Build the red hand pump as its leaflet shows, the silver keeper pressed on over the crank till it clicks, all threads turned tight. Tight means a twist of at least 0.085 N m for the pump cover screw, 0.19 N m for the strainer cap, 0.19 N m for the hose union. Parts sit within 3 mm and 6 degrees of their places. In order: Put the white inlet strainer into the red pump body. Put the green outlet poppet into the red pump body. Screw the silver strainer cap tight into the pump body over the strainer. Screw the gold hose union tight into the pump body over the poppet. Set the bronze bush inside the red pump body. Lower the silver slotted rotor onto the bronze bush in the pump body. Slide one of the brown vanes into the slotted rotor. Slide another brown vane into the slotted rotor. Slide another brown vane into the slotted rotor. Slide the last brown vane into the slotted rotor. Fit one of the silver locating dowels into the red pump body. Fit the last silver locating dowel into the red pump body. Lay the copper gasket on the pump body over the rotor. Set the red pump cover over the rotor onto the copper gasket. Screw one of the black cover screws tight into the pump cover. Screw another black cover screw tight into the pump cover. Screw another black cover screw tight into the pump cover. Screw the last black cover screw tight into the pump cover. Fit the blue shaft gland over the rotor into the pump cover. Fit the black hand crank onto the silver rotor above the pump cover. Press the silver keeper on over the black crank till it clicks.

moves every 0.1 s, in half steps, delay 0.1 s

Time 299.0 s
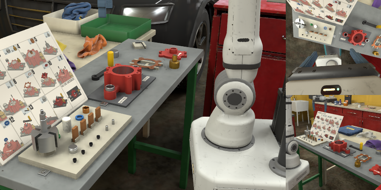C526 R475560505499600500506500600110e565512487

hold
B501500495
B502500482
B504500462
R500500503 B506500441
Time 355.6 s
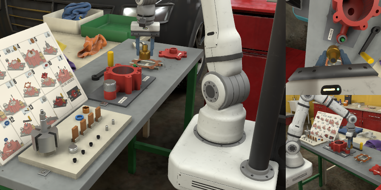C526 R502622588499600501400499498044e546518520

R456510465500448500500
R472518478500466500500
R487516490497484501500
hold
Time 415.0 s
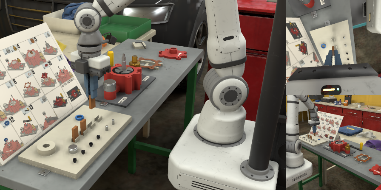C526 R465616486499600499580501440007e547514490

R524478635501566498500
R524484635501566498500
R524486635503566499500
R524488635503568499500
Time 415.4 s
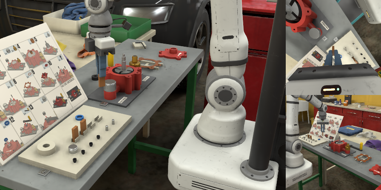C526 R469611512499600498545499410007e551513494

R526492636503568499500
R526496636503566499500
R524500632501564498500
R520506619501558498500
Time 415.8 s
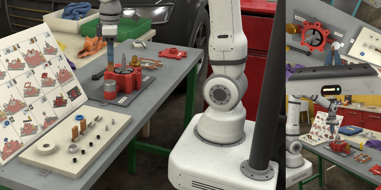C526 R475609539498600499499499400007e550514499

R518516600503550499500
R513528567503536499500
R508536533503524499500
R501526510
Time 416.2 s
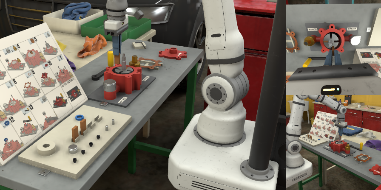C526 R478611559499600500465499406007e545515507

R499512502
hold
hold
hold
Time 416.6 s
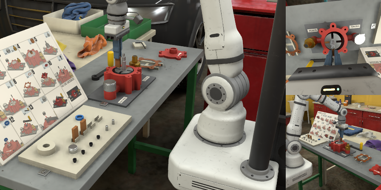C526 R478615561499600501460500408007e543516508

R502502501
R502506501
R500510500
R500512500
R500512500
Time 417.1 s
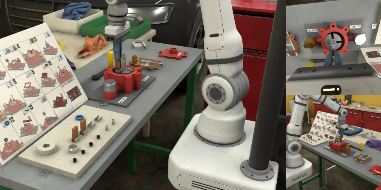C526 R478616561499600501460500408007e543516508

R500512500
R500512500
R500512500
R500512500
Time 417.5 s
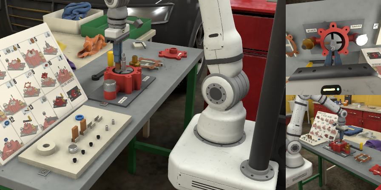C526 R478619561499600501460500408007e542516509

R500512500
R501512498
R501512498
R500512500
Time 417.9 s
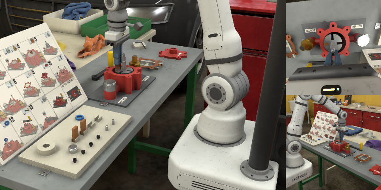C526 R478621561499600501460500408007e541517510

R500512500
R500512500
R500510500
R500510500
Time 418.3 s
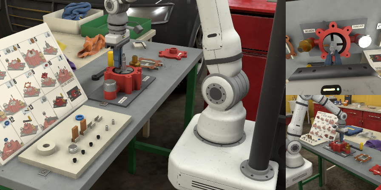C526 R478624561499600501460500408007e540517511

R502508501
hold
R500502500
hold
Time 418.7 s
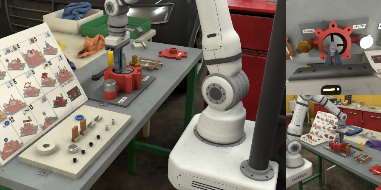C526 R478625561499600501460500408007e539517511

hold
R500500500499500502510
R500498500499500502506
hold
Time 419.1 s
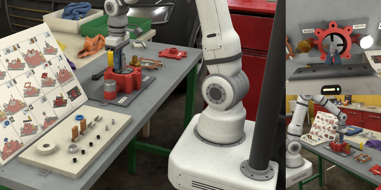C526 R478626561499600500460500408007e539518511

hold
hold
hold
hold
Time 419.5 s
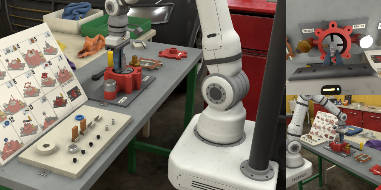C526 R478625561498600500460499408013e540517511

R500474500500492500507
R499444497500484500500
R498418485500472500500
R493414465501460498500
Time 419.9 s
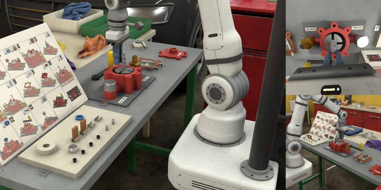C526 R478618560498600500467500406018e542517509

R486432435501454498500
R479458405500450500500
R474488383498448499500
R473506373498446499500
